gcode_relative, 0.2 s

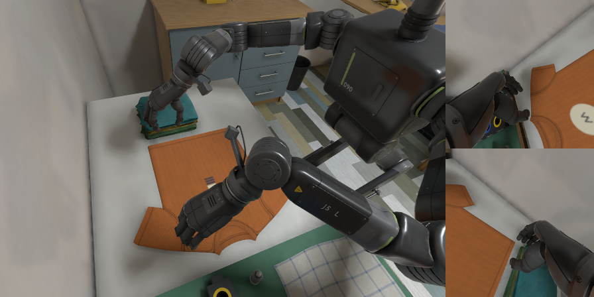R 644 -153 875, 0 0 -100, 100 -1 0, 46, tips 15 17 124, 21 77 126, 4 78 125, -12 78 122, -27 81 109. L 645 167 875, 0 0 -100, -100 0 0, 46, tips 15 -17 124, 21 -77 126, 4 -78 125, -12 -78 122, -27 -81 109. Base. Camera 714 350 1364, -30 -57 -77, -92 38 7

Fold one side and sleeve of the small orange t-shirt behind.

T1 G91 G1 X1.0 Y0.8 Z-13.4 A0.0 B0.0 C0.0 S39.9
T1 M100 (thumb) 0.0 1.7 -0.4
T1 M100 (middle) 0.0 1.2 -0.5
T1 M100 (little) 0.0 -1.3 0.0
T2 G91 G1 X1.1 Y-0.9 Z-14.0 A0.0 B0.0 C0.0 S40.4
T2 M100 (thumb) -0.1 -1.2 -0.4
T2 M100 (middle) 0.0 -1.2 -0.5
T2 M100 (ring) 0.0 1.1 0.0
T2 M100 (little) 0.0 2.8 0.2
